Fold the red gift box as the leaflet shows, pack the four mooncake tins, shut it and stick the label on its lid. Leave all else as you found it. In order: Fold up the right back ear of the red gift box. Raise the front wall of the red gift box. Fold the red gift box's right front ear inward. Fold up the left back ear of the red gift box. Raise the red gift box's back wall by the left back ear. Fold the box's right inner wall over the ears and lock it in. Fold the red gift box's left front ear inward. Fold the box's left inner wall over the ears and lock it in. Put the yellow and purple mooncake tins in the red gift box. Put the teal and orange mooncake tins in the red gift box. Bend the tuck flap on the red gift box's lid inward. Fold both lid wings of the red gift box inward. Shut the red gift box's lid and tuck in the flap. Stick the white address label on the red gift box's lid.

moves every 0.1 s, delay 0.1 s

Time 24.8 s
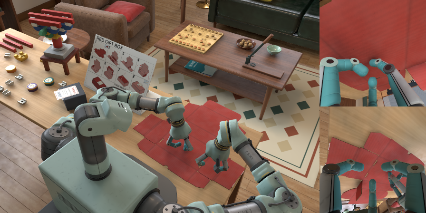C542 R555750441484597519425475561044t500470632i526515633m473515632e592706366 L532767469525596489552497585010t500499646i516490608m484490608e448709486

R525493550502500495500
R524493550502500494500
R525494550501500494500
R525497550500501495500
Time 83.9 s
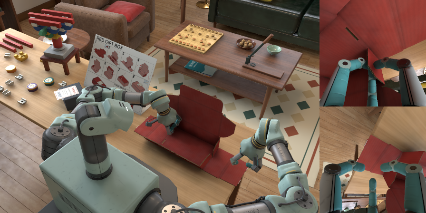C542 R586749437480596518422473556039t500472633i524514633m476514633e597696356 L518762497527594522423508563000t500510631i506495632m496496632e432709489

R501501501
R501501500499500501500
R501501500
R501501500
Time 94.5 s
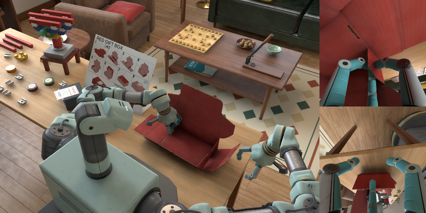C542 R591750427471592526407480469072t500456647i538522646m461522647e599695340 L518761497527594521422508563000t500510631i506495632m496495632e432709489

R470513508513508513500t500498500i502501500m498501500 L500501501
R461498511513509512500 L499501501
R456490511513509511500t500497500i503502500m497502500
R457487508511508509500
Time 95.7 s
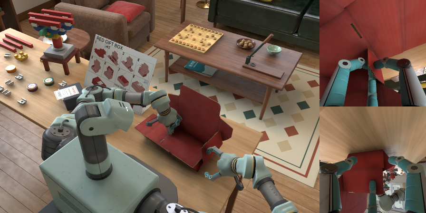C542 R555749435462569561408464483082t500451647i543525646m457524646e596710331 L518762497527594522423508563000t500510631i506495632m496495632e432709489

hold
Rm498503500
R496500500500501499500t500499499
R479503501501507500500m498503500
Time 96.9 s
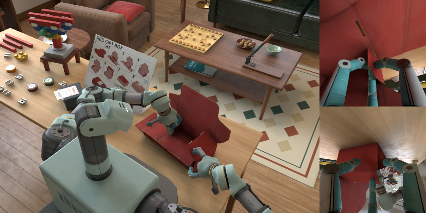C542 R542752439470560574408460495073t500455646i538520646m461523646e592721334 L519762497527594522423508563000t500510631i506495632m496495632e432709489

R513500518i510509501m493505501
R513500518
R513500518499500499500t500504499i498502500m501499500
R508500514495498497500t500501500i499501500m499499500
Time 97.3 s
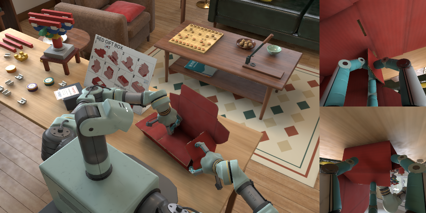C542 R546752444469561573408460495090t500454646i551529646m454528647e593720337 L518762497527594522423508563000t500510631i506495632m495495632e432709489

R503500511491496495500t500508499i486493500m510493499
R498501508487495493500t500517497i472484497m524485496e505479532
R497502507486494492500t500527492i458476490m537478488
R497502507486494492500t500523492i459478488m535480487
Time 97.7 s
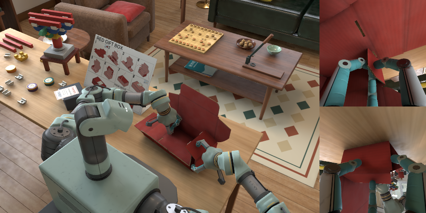C542 R547752447469571564406465494052t500471643i534520645m470516644e594714346 L518762497527594522422508562000t500510631i506495632m495495632e432709489

R497503505485494492500t500514490i473484489m525487489
R496504503487496493500t500511488i495491498m510495498 L499507498
R496507501489498494500t500508490i510495504m504498501
R497510499491499496500t500500496i516498505m498501503
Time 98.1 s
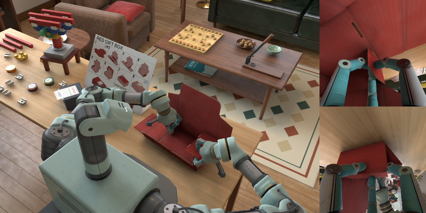C542 R546752448474581553404472495033t500476636i518516642m478511641e594708355 L518762497527594522422508563000t500510631i506495632m495495632e432709489

R496513499492500496500t500495501i518499503m493504504
R496516498491500496500t500491503i513504502m491507505
R495518498491501496500t500493503
R494520497490501496500
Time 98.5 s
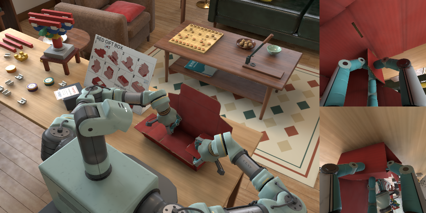C542 R546753448477585548403475498044t500468637i521515643m471516642e594706360 L518762497527594522422508562000t500510631i506495632m495495632e432710489

R493521497490502496500
R493522497490503496500
R493523496489505495500
R493524495488507495500
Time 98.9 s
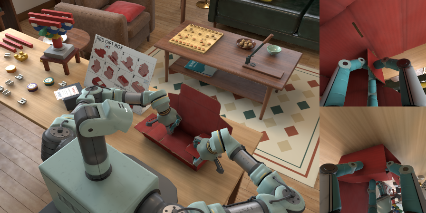C542 R545753448480588543403477502050t500467638i520513643m463521643e593704363 L518762497527594522422508562000t500510631i506495632m495496632e432710489

R493526494487507494500
R493527494486508495500t500502498i511506503m509495501
R493528493486508495500i510506503m512493501
R493530492488510496500t500503498i509506503m515491501
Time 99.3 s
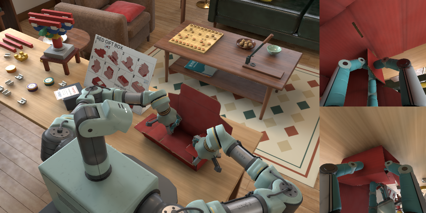C542 R545754448486592537402481510053t500469637i520510642m457526643e592702368 L518762497527594522422508562000t500510631i506495632m495496632e432710489

R493531491490511497500t500502498i508506502m517489500
R500500502500498500500t500501499 L500500501500500500500
R500500501500499500500t500497503i512510502m515489500
Rt500492506i515510501m511491499
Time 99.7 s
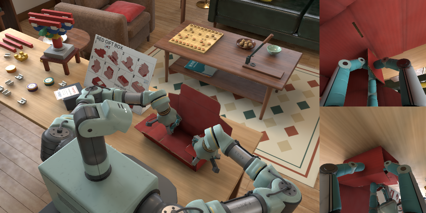C542 R545753448485591539403480510052t500470636i523511643m461526644e592703366 L518762497527594522422508562000t500510631i506495632m496495632e432709489

Rt500490506i511509499m504495498
Ri511510499m503494499
R499503497496502499500t500496502i511510500
Ri511510500m503493500
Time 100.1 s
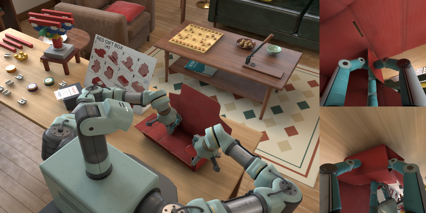C542 R545753448487591539403481512063t500460642i531516641m463525642e592702367 L518761497528594522422508563000t500510631i506495632m496495632e432709489

Rm503492500
Rt500494504i514512504m498494505 L499502500
R498503497t500493504i516513505m496494506 L499503500
Ri516513505m496495506 L499505500
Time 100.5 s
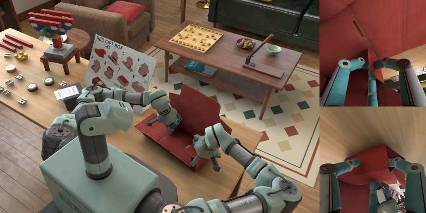C542 R545753448487592538403481512076t500455645i541523645m460523645e592702367 L518762497528594522422508563000t500510631i506495632m496495632e432709489

Ri511509503 L499506501
R499501498i506506502m500497502 L499507501
R499500498i502503501m500498501 L499508501
Ri499501500m501499500 L499509501
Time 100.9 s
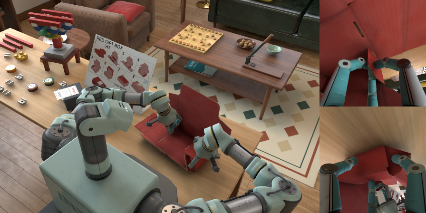C542 R545753447488592538403481513085t500453646i549530648m457520649e592702368 L518762497528593523422508563000t500510631i506495632m495495632e432710489

R499499499i497499500m502500499
R499499499i496498500 L499509501
R498499499i495497500m503501499
R498498498t500501500i501500499m504501498
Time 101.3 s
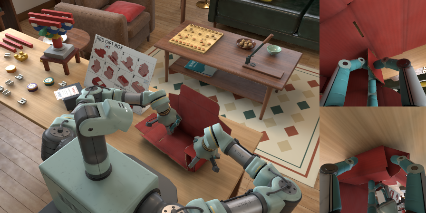C542 R544753447488592537403481513083t500453646i546528648m457521648e592701368 L518762497528593523422508563000t500510631i506495632m496495632e432710489

R497497496t500498500i497497499m501504499
R496496494m500504499 Lt500484489
R495496493
R495496493m500502500
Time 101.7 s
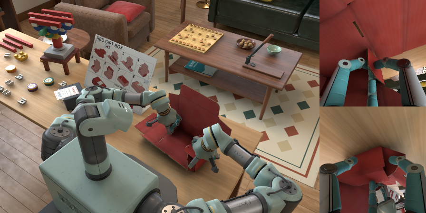C542 R543752445488592537403481513082t500451646i543524647m457525647e592701367 L518762497528593523422508563000t500510631i506495632m496495632e432710489

R495496492i499500500
R497496492501500500500t500497501i503502500m499503500
R500498491504499502500i503503500m498502500
R504499490507498503500t500498500i504504500
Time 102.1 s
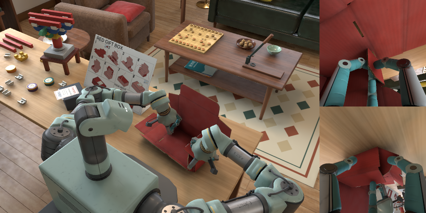C542 R542751443487591538403481513085t500449647i543524647m455527647e593701365 L518762497528593523422508563000t500510631i506495632m496495632e432710489

R506500490508498505500i504504500
R507500489509498505500
R507500490509498505500i501501500m501499500
R507500490509498504500i499499500
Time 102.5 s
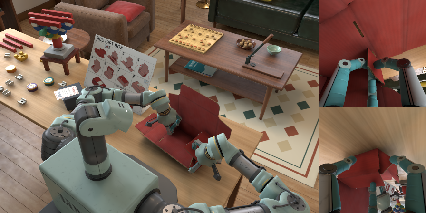C542 R544751439481586547404474508090t500448646i546527647m454528647e595705354 L518762497528593523422508563000t500510631i506495632m496495632e432710489

R507500490509498504500
R506500490509498504500m501499500
R507500490509497505500m501499500
R506499490509497505500
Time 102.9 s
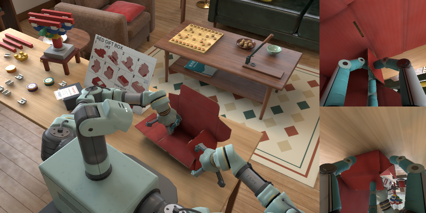C542 R547751436476579556405469503088t500448646i545526647m455527647e596709343 L518762497528593523422508563000t500510631i506495632m496495632e432710489

R507500490509497505500
R506500491508498504500
R504500494
hold
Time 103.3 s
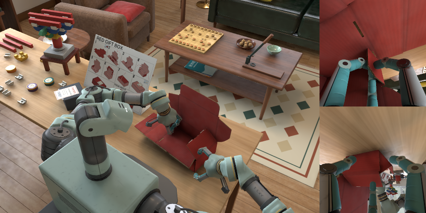C542 R549751433471573562406465497088t500448646i545526647m455527647e596711333 L518762497528593523422508562000t500510631i506495632m496495632e432710489

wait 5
R499500501
hold
hold
hold
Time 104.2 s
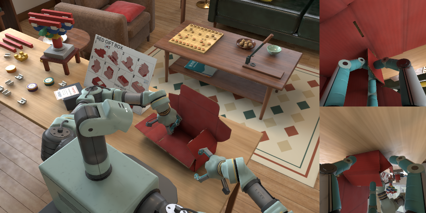C542 R549751433470572562407465497088t500448646i545526647m455527647e596711333 L518762497528593523422508562000t500510631i506495632m496495632e432710489

R490497501504501501500t500497500i502501500m498501500
R482495503508503503500
R477497507511505504500e493520499
R479500512512507504500e491525501
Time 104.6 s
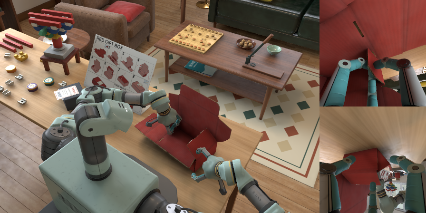C542 R544750434471567568407463497092t500446646i546527647m454527647e595715332 L518762497528593523422508562000t500510631i506495632m496495632e432710489

R480504514512507504500m499500500
R482505514512507505500
R487503510509505504500
hold
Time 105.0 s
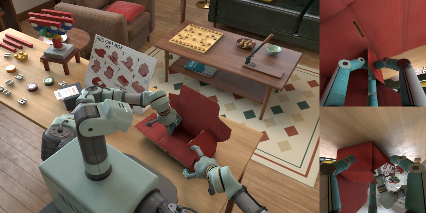C542 R538751439473556579409458499092t500446646i547527647m453527647e590725333 L518762497528593523422508563000t500510631i506495632m496495632e432710489

hold
hold
hold
R503499504t500503500i497498500m503498500
R506499508t500509499i490494499m511494499
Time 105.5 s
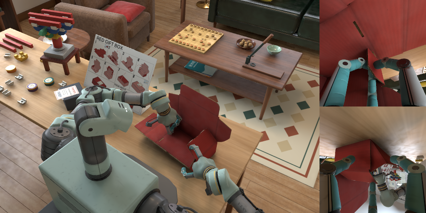C542 R538751439474554580409458499092t500446646i546527647m453527647e590726333 L518762497528593523422508563000t500510631i506495632m496495632e432710489

R509498512t500503500i496497500m504497500
R509498512500499500500t500510500i488493499m512493499
R509499511t500500501i501501500m498501500
R507499509499498499500
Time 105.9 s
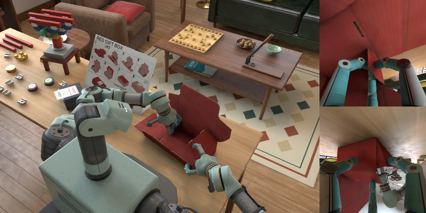C542 R542751443473554580409458498073t500455647i538523646m462522646e590725335 L518762497528593523422508563000t500510631i506495632m496495632e432710489

R506499508499498499500i505502500m494503501e504491507
R506499508m498501501
R506499508500498500500i502500501
R506500507
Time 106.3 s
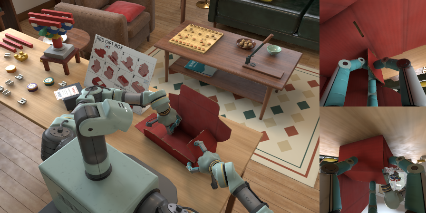C542 R544751446472555579409458496083t500452647i544526646m457525647e592722337 L518762497528593523422508563000t500510631i506495632m496495632e432710489

R504499505499499500500i500498501
Ri498497500
hold
Ri497497500
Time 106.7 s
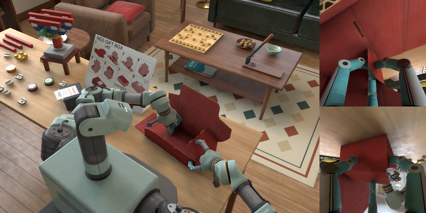C542 R545751447471556578409458496083t500452647i545526647m458524647e592721338 L518762497528593523422508562000t500510631i506495632m495495632e432710489

Ri496497500
R499500501499500499500t500504500i500499500m504498500
R498501502495499497500t500505499i501500500
R497502502489498495500t500505498m504498499
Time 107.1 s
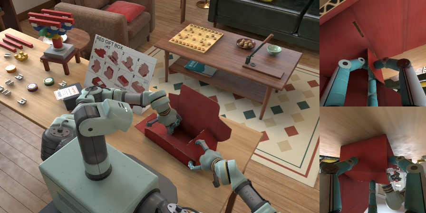C542 R545751447471557577409459496080t500455647i545526647m459523647e592721339 L518762497528593523422508562000t500510631i506495632m495495632e432710489

R497503503484497493500t500503498m505498498
R496503502482497492500t500506499i490494498m509495498
R496503502482497492500t500516497i476486495m522488494
R496503502483498492500t500519496i472484493m525486493
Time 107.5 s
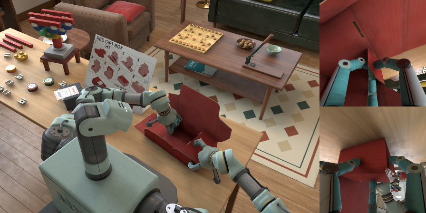C542 R544753447474573564406466500065t500463645i539522646m466519645e594714349 L518762497528593523422508562000t500510631i506495632m496495632e432710489

R497504502486499494500t500509499i484491497m514492497
R496505502490499495500t500504496i494496499m502499499e499486523
R496506501492500497500t500499497i502499501m491505502
R495508501493500497500t500498498i503499501m490507502
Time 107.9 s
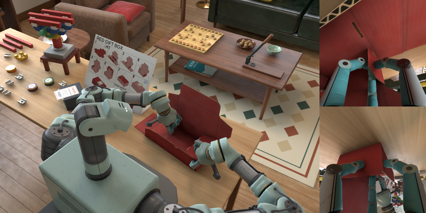C542 R543754447478582553404472504048t500468642i530518645m475514642e594709357 L518762497528593523422508562000t500510631i506495632m495495632e432710489

R495508501493501497500i504499501m493504502
R496508501493501497500t500499498i501500500m501500498
R496508501493501497500m505497497
R496508501493502497500t500500499
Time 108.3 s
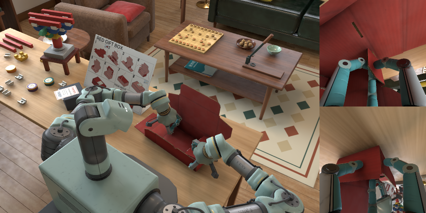C542 R542757447482587546403476507056t500466640i534518646m469517643e593707362 L518762497528593523422508562000t500510631i506495632m495495632e432710489

R496508499492503497500i499500500m503498499
R497508497490506497500m502500499
R497507496488507496500t500501499i498500499m502500499
R498507496488508496500i498500500
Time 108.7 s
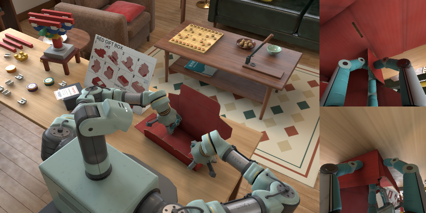C542 R542760446487592537403480515055t500466640i533518646m470516641e591705368 L518762497528593523422508562000t500510631i506495632m495495632e432710489

R498506496491508497500t500501499
R499505496495509498500
R499504496499509499500
R499504496501509500500
